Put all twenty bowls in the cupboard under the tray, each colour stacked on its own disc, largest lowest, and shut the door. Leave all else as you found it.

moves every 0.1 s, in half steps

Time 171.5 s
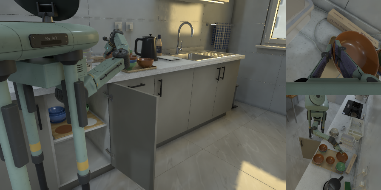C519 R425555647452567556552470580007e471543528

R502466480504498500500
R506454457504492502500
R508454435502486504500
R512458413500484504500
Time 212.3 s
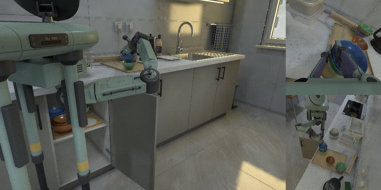C519 R465544595447548570563467571009e511558474

R488478449504494498500
R486492433502492498500
R481504415502490498500
R476512406502490496500
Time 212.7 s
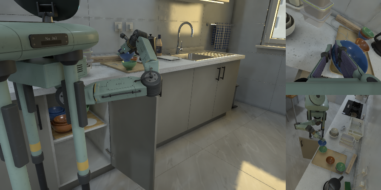C519 R461542581444548568559465573009e512561464

R475520400500488496500
R475524398500486496500
R477528398500486498500
R479534397498486498500e494548428
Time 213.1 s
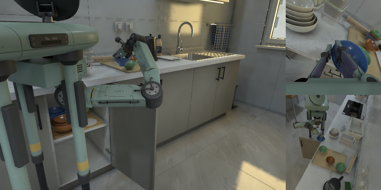C519 R456547559440549563552463577009e513569449

R481540399496484500500e490554431
R484544403494484505500
R486550405493482507500
R486556407491482507500
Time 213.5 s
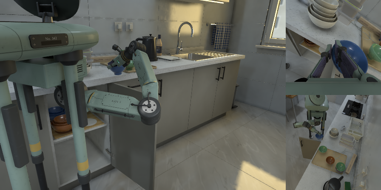C519 R453556538432549555544467583009e509583435

R488564411491480511500
R489570419491480517500
R488576435490482521500e455594464
R486578451490484525500e447594470
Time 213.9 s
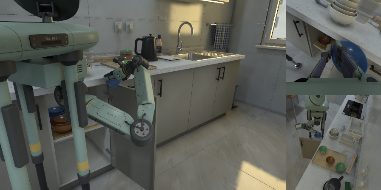C519 R450571521421543543536477590009e501603425

R477584470492486527500e440600481
R469586489496490526500e433600492
R454586506498494522500e430596500
R444582521502496518500e432584508
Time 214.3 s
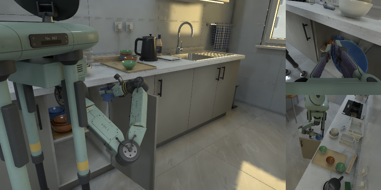C519 R443590517410527535533488594009e486625423

R436574532503496510500
R431570538502496504500
R429562542504494498500
R424560547503492494500
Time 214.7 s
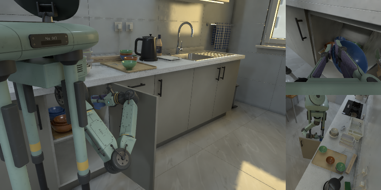C519 R430604524408521532530488595009e476637428

R424554549503490488500
R422550551505490486500
R420548553505490486500
R418544553505490486500e509512580
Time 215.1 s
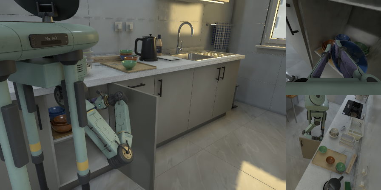C519 R411617536407529524520482596009e479640441

R418540553505490488500
R416536553507490487500
R412530556507492489500
R410524554507492491500e486504592
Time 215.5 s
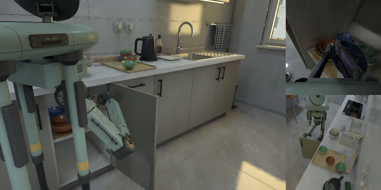C519 R392625548408536517509478597009e479641461

R410518554506494495500e476506588
R408512552506496499500e471504587
R406506550506498501500e469504581
R402500551504500504500
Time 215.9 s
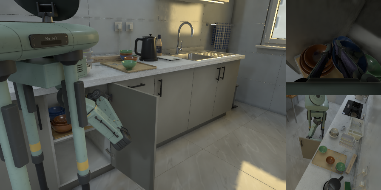C519 R374629557408537514504475597009e473642480

R402496549503502506500
R403496545503506506500
R407500540502512502500
R409506538500516498500
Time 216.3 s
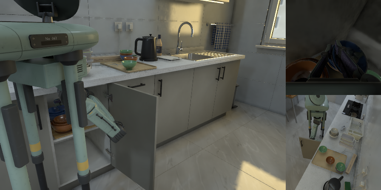C519 R350629567408535516507474596009e465641496

R422516531495522490500e456498544
R439528519493528485500
R459534514494528482500
R473536508494524482500
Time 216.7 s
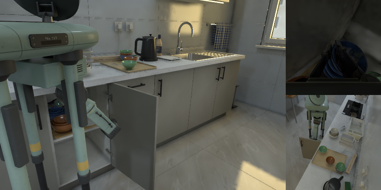C519 R336636571416545529521477595009e456641503

R486530505495516488500
R494522503497510494500
R498514502
hold
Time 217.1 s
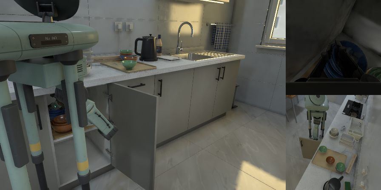C519 R334641572421551535527478594009e452643503

hold
R500498500
R500500500500500500515
hold
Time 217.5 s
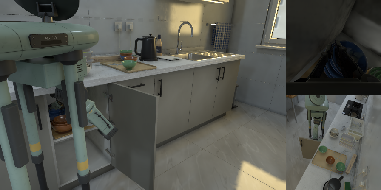C519 R334641572421551535527478594011e452643503

hold
hold
hold
hold
R500496500
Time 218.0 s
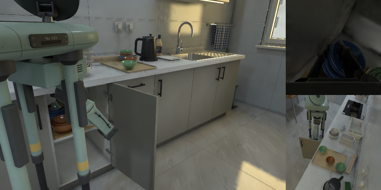C519 R334641572421551535527478594025e452643503

R500482500502498504500
R504468500505496508500
R514460497509490507500
R523460492515482507500
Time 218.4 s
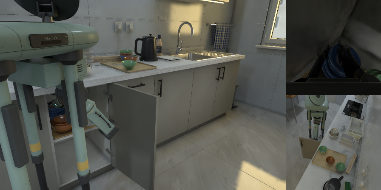C519 R335635572418546533525476594025e454641503

R541470484519474506500
R558480475518470504500
R577486465516472503500
R590492454512474501500
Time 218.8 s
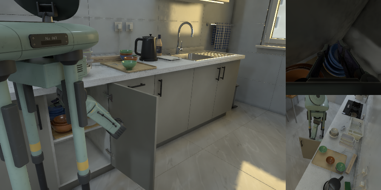C519 R348630567411540523508464593025e467638498

R596492448508480501500e554502427
R596494446504484504500
R598492445500488504500
R594490446498492504500
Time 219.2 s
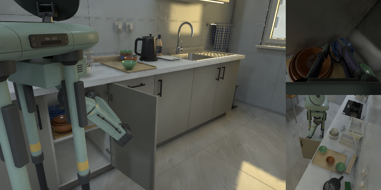C519 R368629555408536514498460591025e478639480

R595488444497496506500
R595486444495498508500e519500398
R594482446493502511500e509500399
R594478446493504513500e505496397
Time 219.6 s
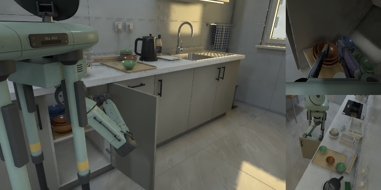C519 R389625543406530514502462592025e482639458

R592474446493506513500e501492402
R594470446493508513500e496488404
R594464448493510513500e490486409
R588458452493510513505
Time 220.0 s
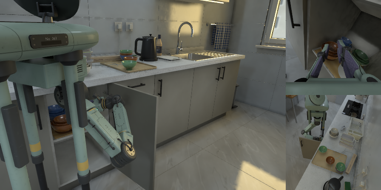C519 R409619532405522520512466593025e481636436

R588450454493514513500
R585446461493514509500
R582438469492516505500
R578428477494516503500
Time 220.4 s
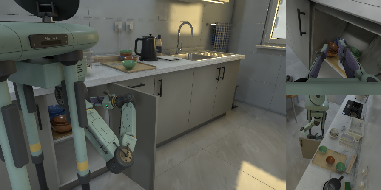C519 R428607524406517531525472593030e480631422

R575418487494518499500
R566416502494518495500
R560418523493518493500
R554420542493518493500
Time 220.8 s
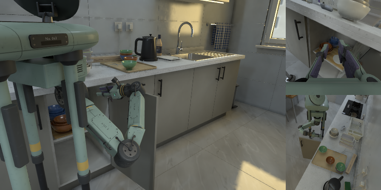C519 R443589524412523542536475590030e489619419

R547422560493518491500
R542428573493518491500
R539434583495518490500e559408551
R536440587497520490500e549408552
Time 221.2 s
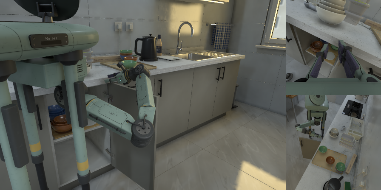C519 R452573539420532551545476586030e504599429

R534444591497520490500e541410555
R534446593497520490500e533414559
R535448597497522490500
R533452598495522492500
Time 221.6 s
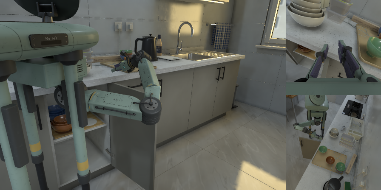C519 R459562558431540560555474580030e511580442

R533454600495520492500
R535456599497520492500
R535460597497520492500
R532468590497520494500
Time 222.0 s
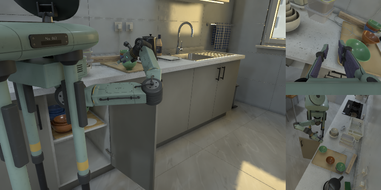C519 R466552579441545567563474573030e513564457

R527472578499518494500
R521480558500512496500
R513486539500508498500
R508494523500506500500
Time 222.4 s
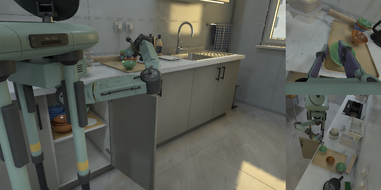C519 R471548592449548571568473568030e511556466

R505498512
R502500504
hold
hold
hold
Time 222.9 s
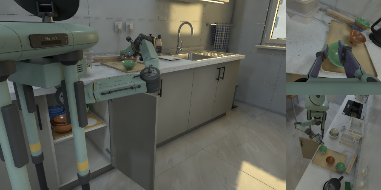C519 R471547593450548572569473567030e511556467

R493508507
R483518514
R479528516e499496508
R479532516e499498508
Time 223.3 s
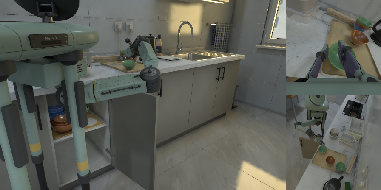C519 R468551596450548572569473567030e511556469

R483534514e501508506
R487532511e501512508
R493528507e502514502
R494524505e502512500
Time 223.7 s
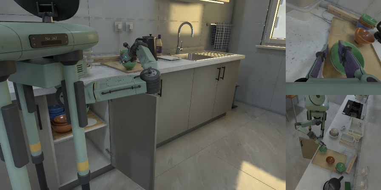C519 R465558598450547572569472566030e511558470

R498516502e500504502
hold
hold
R500498500500500500470
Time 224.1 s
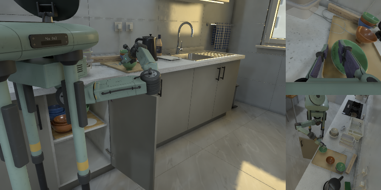C519 R465560599450548572569473567030e511559470

hold
hold
hold
hold
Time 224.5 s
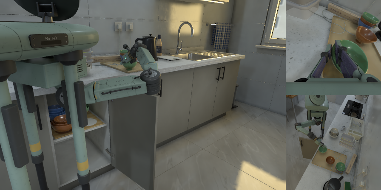C519 R465560599450548572569473567010e511558470

hold
hold
hold
hold
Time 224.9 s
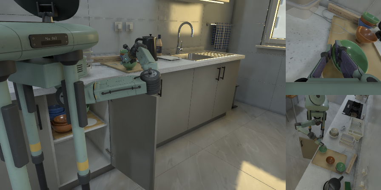C519 R465560599450548572569473567010e511558470

R500496500
R500492500
R500480500
R500472500
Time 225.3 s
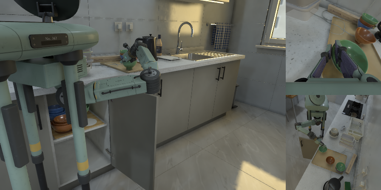C519 R465557599450548572569473567009e511558470

R500478500
hold
hold
hold
R499482492502498498500
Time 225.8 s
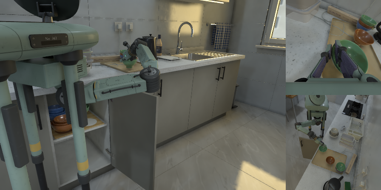C519 R465555599450548572569473567009e511556471

R499468484502494496500
R499466468501488494500
R496474452501480492500
R490484433501476494500
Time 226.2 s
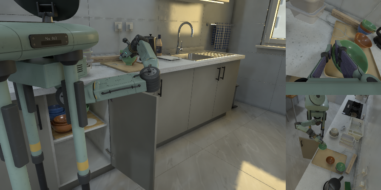C519 R465549592446549568562469572009e511556469

R485494417502472496500
R482502403502470498500
R479506393502470498500
R476510390502472500500
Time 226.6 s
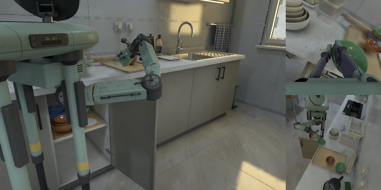C519 R462549575435549558548467581009e513563459

R477514392500474502500
R476518390500476504500
R476520390498478504500e495550438
R477524394497480506500e490548435
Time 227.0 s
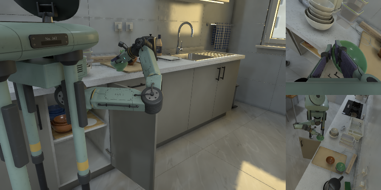C519 R457552551426548547534467588009e512574446

R477530398497484508500
R479540399495488510500
R482550403493490513500
R483560415491492513500
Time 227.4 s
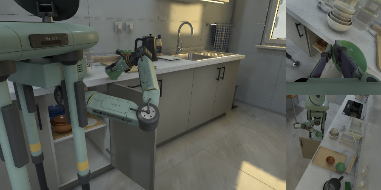C519 R452561527418543537527473592009e508589432

R484570427491496515500e454578434
R479580448491498517500
R477586468491500517500
R469596489494500519500
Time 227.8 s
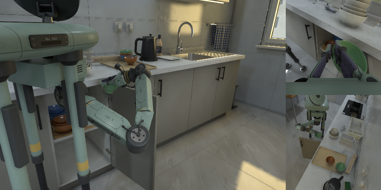C519 R448578515412534534529482594009e496608420

R462598505495500516500e438588485
R454594522495502514500e446570497
R451584534497502510500e456558506
R446578547499502506500e470548519
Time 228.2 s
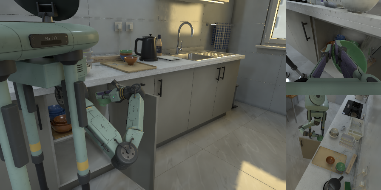C519 R438598519409524533532489594009e484625419

R443572557498504502500
R439564563500506498500
R436556568499506494500
R434550572499506492500
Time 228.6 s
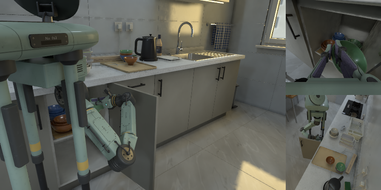C519 R424612533410524535534490594009e482632427

R436544574501506492500
R436538576501506490500e510516573
R434534578501508490500
R435528580503508490500
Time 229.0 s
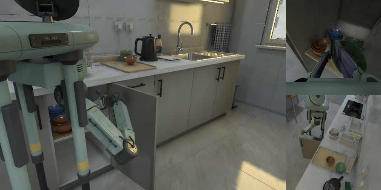C519 R410622549413530538536487592009e484635443

R435524580505508490500
R433520582507510489500e496510593
R431518586507512489500e486512594
R431512586507512491500e480510594
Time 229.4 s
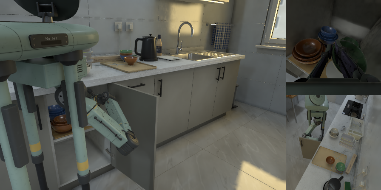C519 R395627566417535544540481590009e484637464

R431508586509514491500e472508593
R433506586509514491500e464508589
R433504586509514491500
R437504582507514491500
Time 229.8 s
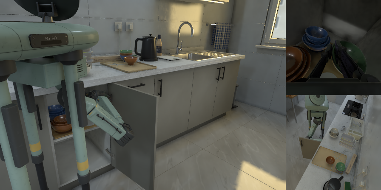C519 R379629585424538552545474585009e477638484

R439506580505516494500
R448514567499514492500
R460524550493512493500
R471534537489510493500
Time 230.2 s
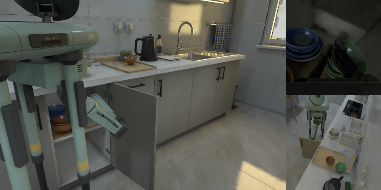C519 R368633598431543558551472581009e467637500

R480540524487508493500
R489534513492506495500
R497526506496504496500
R500516502
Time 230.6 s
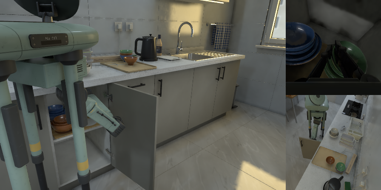C519 R365641602435550558554476581009e463637503

hold
hold
R500500500500500500515
hold
